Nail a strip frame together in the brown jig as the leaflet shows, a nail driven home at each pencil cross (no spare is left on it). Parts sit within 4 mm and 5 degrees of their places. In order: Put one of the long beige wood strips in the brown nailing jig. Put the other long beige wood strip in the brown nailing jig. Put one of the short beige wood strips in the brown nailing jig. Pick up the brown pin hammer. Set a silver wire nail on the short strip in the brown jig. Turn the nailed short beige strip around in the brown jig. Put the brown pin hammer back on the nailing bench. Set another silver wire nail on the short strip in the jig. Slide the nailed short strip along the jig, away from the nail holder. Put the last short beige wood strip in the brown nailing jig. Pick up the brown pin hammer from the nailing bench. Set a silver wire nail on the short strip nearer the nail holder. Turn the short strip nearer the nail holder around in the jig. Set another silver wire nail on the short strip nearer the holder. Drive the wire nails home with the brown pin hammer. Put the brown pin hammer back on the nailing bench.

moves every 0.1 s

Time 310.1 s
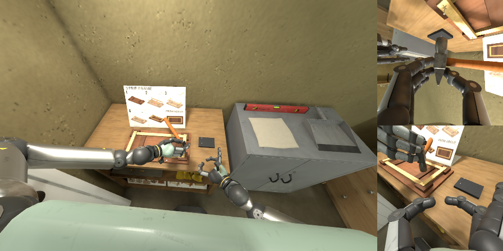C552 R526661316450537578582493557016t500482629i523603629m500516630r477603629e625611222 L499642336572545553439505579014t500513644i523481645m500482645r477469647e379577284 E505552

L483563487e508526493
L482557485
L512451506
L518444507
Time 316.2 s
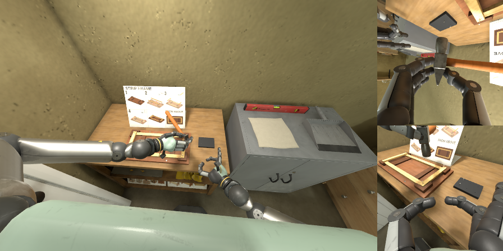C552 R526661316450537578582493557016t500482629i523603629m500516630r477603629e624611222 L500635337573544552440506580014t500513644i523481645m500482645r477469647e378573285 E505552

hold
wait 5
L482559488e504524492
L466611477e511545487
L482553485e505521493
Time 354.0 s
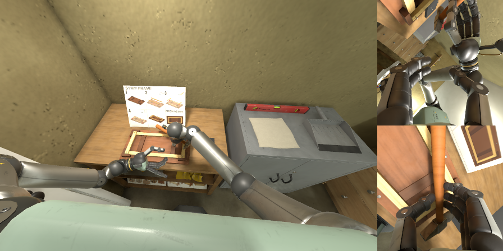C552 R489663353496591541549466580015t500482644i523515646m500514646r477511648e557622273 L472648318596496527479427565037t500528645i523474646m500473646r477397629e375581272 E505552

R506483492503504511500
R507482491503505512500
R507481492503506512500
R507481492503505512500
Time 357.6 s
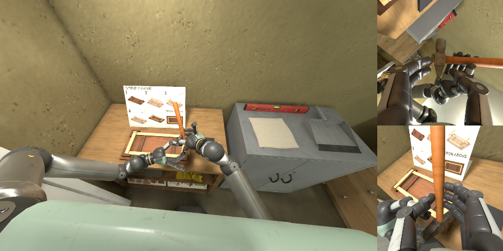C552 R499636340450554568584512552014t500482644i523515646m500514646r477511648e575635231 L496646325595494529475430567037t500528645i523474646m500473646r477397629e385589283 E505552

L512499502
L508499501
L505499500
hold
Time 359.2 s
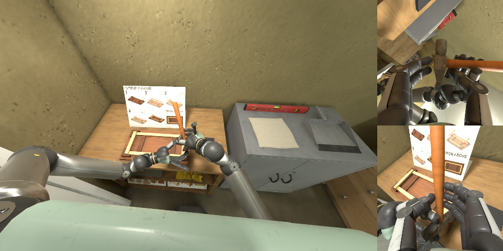C552 R499636340450554568584512552014t500482644i523515646m500514646r477511648e575635231 L500646326595495530475429566033t500527645i523476646m500476646r477397629e387590284 E505552

Lt500495500i500505500m500505500
Lt500495500i500505500m500505500
Lt500495500i500505500m500505500
Lt500495500i500505500m500505500
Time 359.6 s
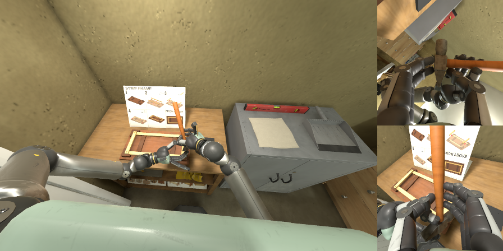C552 R499636340450554568584512552014t500482644i523515646m500514646r477511648e575635231 L500646326595495530475429566023t500521645i523480647m500481647r477397629e387590284 E505552

Lt500495500i500499500m500499500
Lt500495500m500499500
Lt500496499i500504499m500504499r500501501
Lt500489495i500513496m500513496r500505504
Lt500482491i500520493m500519493r500506505
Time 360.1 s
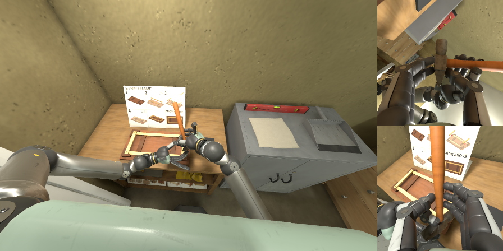C552 R499636340450554568584512552014t500482644i523515646m500514646r477511648e575635231 L500646326595495530475429566018t500518645i523482647m500482647r477400631e387590284 E505552

Lt500480490i500519492m500519492r500506505
L501499499500500500500i500518493m500518493r500506505
Li500518493r500506505
Lr500507505
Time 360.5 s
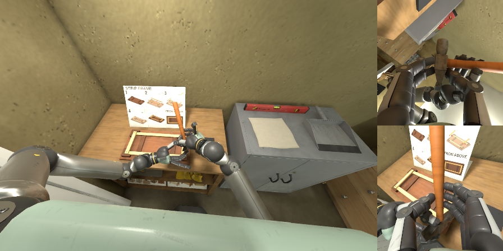C552 R499635340450554568584512552014t500482644i523515646m500514646r477511648e575635231 L500646326595495530475429566016t500517644i523483646m500483646r477406637e387590284 E505552

Lr500507504
Rt500515494i500492497m500493497r500488495
Rt500505498i500497499m500497499r500496498 Lr500506504
Rt500499500i500501500m500501500r500501500 Lr500507504
hold
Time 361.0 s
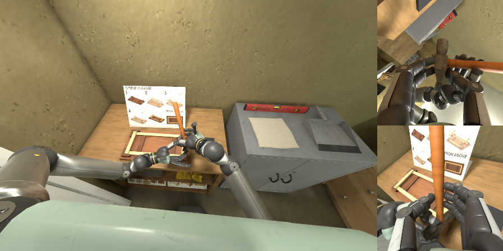C552 R499635340450554568584512552016t500480644i523516646m500515646r477512648e575635231 L500646326595495530475429566016t500517644i523483646m500484646r477415642e387590284 E505552

Ri500501500m500501500r500501500
Rt500499500i500501500m500501500
Rt500497500i500503500m500503500r500502499 Lr500503501
Rt500492500i500507500m500507500r500507498
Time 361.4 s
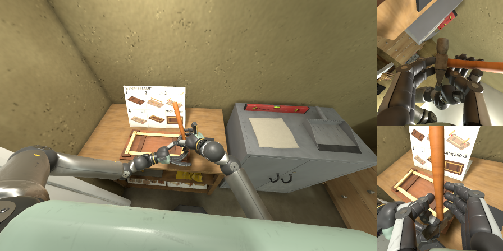C552 R499635340450555568584512552020t500479644i523517646m500516646r477514648e575635231 L500646326595495530475429566015t500517644i523483646m500484646r477419644e387590284 E505552

Rt500491500i500507500m500508500r500511498
Rt500494500r500511499
Rt500498500i500503500r500507499
Rt500501500r500503500
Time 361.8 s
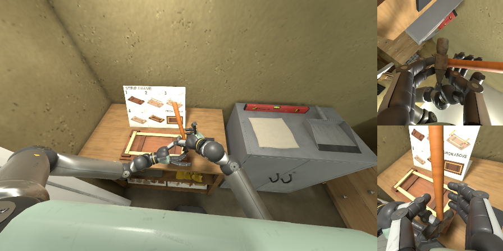C552 R499635340450555567584512552034t500472645i523524646m500524646r477525647e575635231 L500646326595495530475429566015t500516644i523483646m500484646r477422645e387590284 E505552

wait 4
R501499498r500499500
hold
hold
hold
R507493490
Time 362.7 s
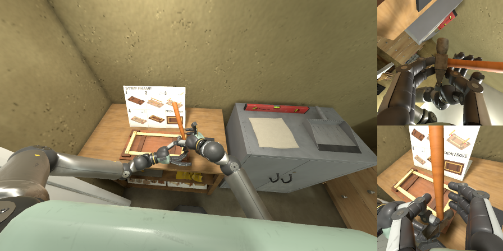C552 R500635339450555567584512552034t500473645i523525646m500524646r477525647e575635231 L500646326595495530475429566015t500516644i523483646m500484646r477422645e387590284 E505552

R513487482e509499489
R519486477501499501500e515498485
R525492475502498501500
R530511477504497500500
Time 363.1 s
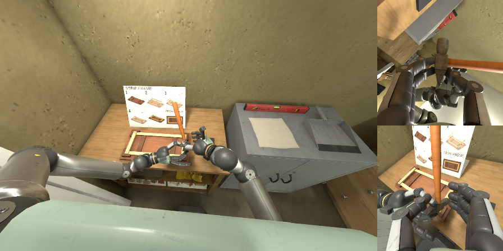C552 R509631330449553568583511554034t500473645i523525646m500524646r477525647e581634223 L500646326595495530475429566015t500516644i523483646m500484646r477422645e387590284 E505552

R534530482506495499500 L501498499500500500500
R537539484507494499500 L500498500497498501500
R537539485507494500500 L500499501493497501500
R536539485507495500500 L499499502489496501500
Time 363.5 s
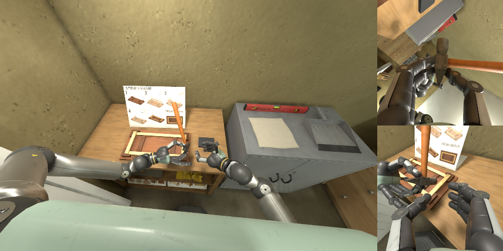C552 R524648324443547568578505562034t500473645i523525646m500524646r477525647e595627207 L500646327594498533474435571015t500516644i523483646m500484646r477422645e385589284 E505552

R534538485507495500500 L499498502487495502500
R527530488505496500500 L498498502487494502500
R519520492504497499500 L498499502487494502500
R509510496 L499499502487494502500e495492500
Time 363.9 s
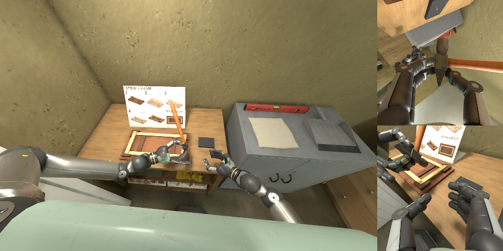C552 R534659319440542568575500566034t500473645i523525646m500524646r477525647e603621199 L499646329591508541469449580015t500516644i523483646m500484646r477422645e382587282 E505552

R503503498 L499498502487494502500
L499498502487495502500
L498499502486495502500
L498499503486494502500
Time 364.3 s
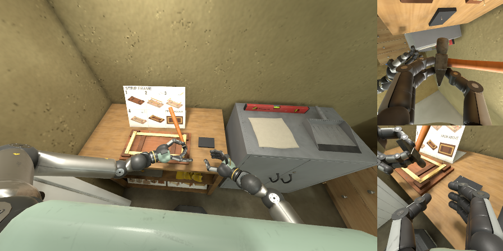C552 R534659319440542568575500566034t500473645i523525646m500524646r477525647e603621199 L498647330587520545463466587015t500516644i523483646m500485646r477422645e380583282 E505552

L499498502487494502500
L499498502487495502500
L499498503487495502500
L499498503487494502500
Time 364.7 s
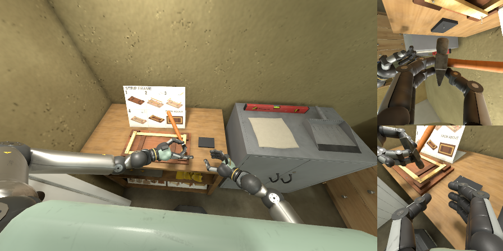C552 R534659319440542568575500566034t500473645i523525646m500524646r477525647e603621199 L498647332582532547456483588015t500517644i523483646m500485646r477422645e379580282 E505552

L499498502487494502500
L499498503487495502500e499489506
L499498503487495502500
L499499502489495502500
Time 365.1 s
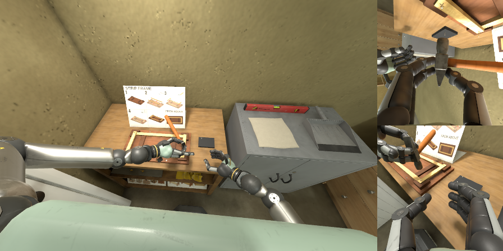C552 R534659319440542568575500566034t500473645i523525646m500524646r477525647e603621199 L497647333578543546449499586015t500517644i523483646m500485646r477422645e378576283 E505552

L499499501492497502500
hold
hold
hold
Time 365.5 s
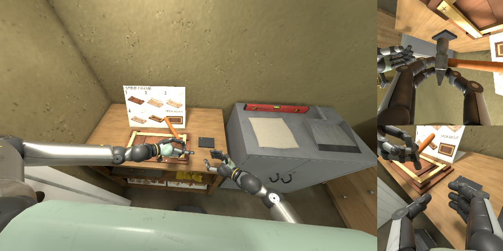C552 R534659319440542568575500566034t500473645i523525646m500524646r477525647e603621199 L497647334576546545448503585014t500517644i523483646m500485646r477422645e378575284 E505552

L500499499500499500500
hold
hold
R499500499 L500498499
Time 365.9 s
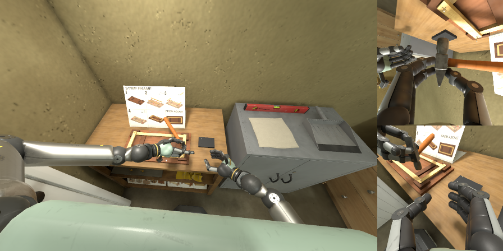C552 R534659319440542568575500566034t500473645i523525646m500524646r477525647e603621199 L497647334576546545447504585014t500517644i523483646m500485646r477422645e378575284 E505552

hold
R500499499
hold
L500500499
L499508498501500500500
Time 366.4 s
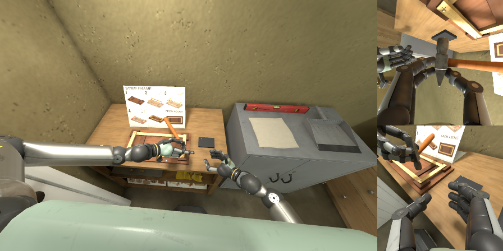C552 R534659319440542568575500566034t500473645i523525646m500524646r477525647e603621199 L497647334576546546447503585014t500517644i523483646m500485646r477422645e378575284 E505552

L497516496t500482492i500518492m500515494r500501500
L496522495501499499500
L496523496502498498500
L498520496
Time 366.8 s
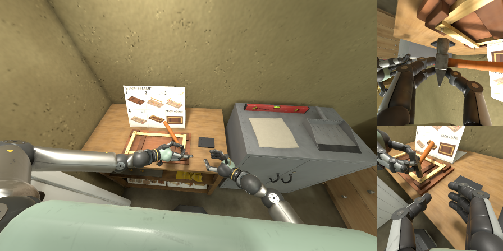C552 R534659319440542568575500566034t500473645i523525646m500524646r477525647e603621199 L495657333576544547446503584014t500517644i523484646m500485646r477423645e380580283 E505552

L498512498
L499507498
L499505498
L500503498
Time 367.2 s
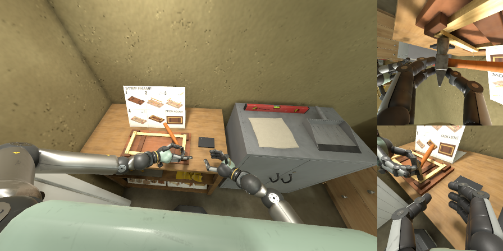C552 R534659319440542568575500566034t500473645i523525646m500524646r477525647e603621199 L495660333576543548446503584014t500517644i523484646m500485646r477423645e381583283 E505552

hold
hold
L504491500
L509477502e499489506
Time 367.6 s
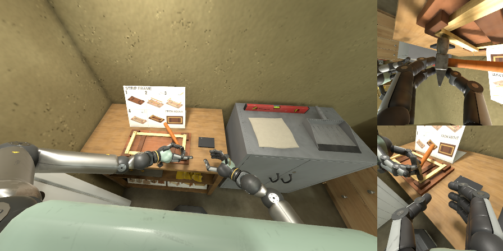C552 R534659319440542568575500566034t500473645i523525646m500524646r477525647e603621199 L496658333576544548446503584014t500517644i523484646m500485646r477423645e381582283 E505552

L514462505500499501500e498484508
L515457505e497483507
L513462504e498486506
L509471503501499500500e500490505
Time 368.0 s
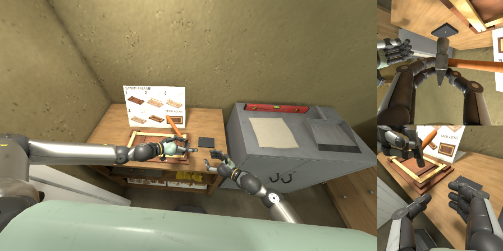C552 R534659319440542568575500566034t500473645i523525646m500524646r477525647e603621199 L501642335575545548445503583014t500517644i523484646m500485646r477423645e380576286 E505552

L504484501
hold
hold
L482557488500500500500
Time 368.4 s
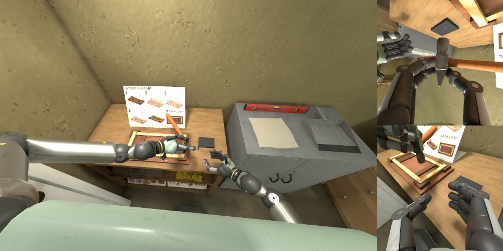C552 R534659319440542568575500566034t500473645i523525646m500524646r477525647e603621199 L502641336575544549444503583014t500517644i523484646m500485646r477423645e380575286 E505552

L466608478e512545486
L483550486t500481492i500516494e505519494
L515445507e494474509
L518450509e495479508
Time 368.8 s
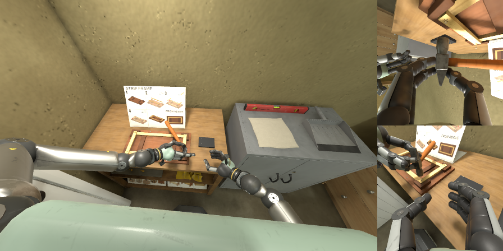C552 R534660320440542568575499566034t500473645i523525646m500524646r477525647e603621200 L500647335575543550444503583014t500517644i523485645m500486645r477423645e381580285 E505552

L492529495e504513496
L476577481t500480491i500513495e509532490
L499496496e499499500
L519434507e492469510
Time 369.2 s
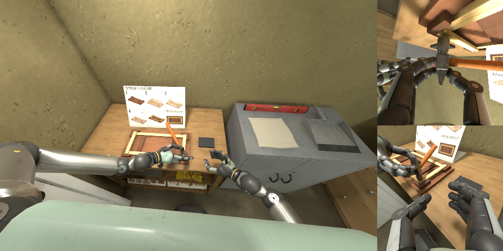C552 R534659320440542568575499566034t500473645i523525646m500524646r477525647e603621200 L497654333575545549444503583014t500518644i523485646m500486645r477423645e382582284 E505552

L511473506e498489505
L480569486e509528492
L481558485
L511456504
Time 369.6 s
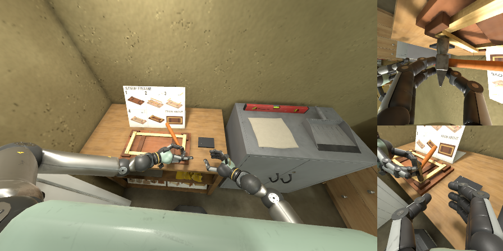C552 R534660320440542568575499566034t500473645i523525646m500524646r477525647e603621200 L495660332575545549444503583014t500517644i523485646m500486645r477423645e382584284 E505552

L518442508
L498510499e503504501
L476579482e510531492
L493519492e502508497
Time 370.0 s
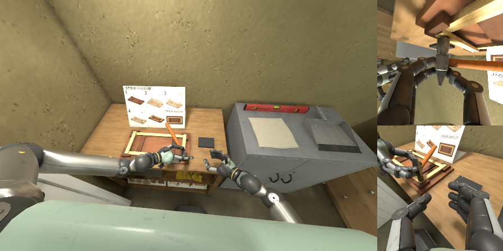C552 R534659320440542568575500566034t500473645i523525646m500524646r477525647e603621199 L495661333576541550444503583014t500517644i523484646m500486645r477423645e382584284 E505552

L517437507e492470509
L514460508
L485551490
L478569483
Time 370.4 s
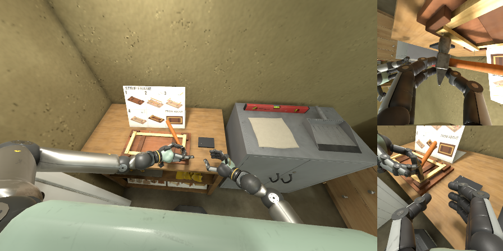C552 R534660319440542568575500566034t500473645i523525646m500524646r477525647e602621199 L495661333575543550444503583014t500517644i523485646m500486645r477423645e381582284 E505552

L505475501e497490503
L519436507e494469512
L505490503e501497503
L478575484e510532491
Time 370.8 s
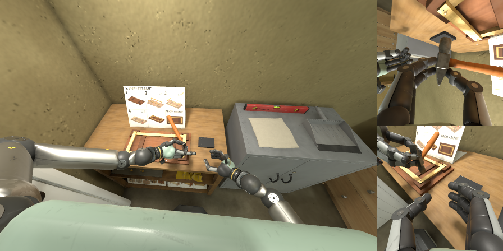C552 R534660319440542568575500566034t500473645i523525646m500524646r477525647e602621199 L496657333574546549444503583014t500517644i523486646m500486645r477423645e380579285 E505552

L486540488e504517494
L514445506e493475507
L517450508
L492529495i500516494
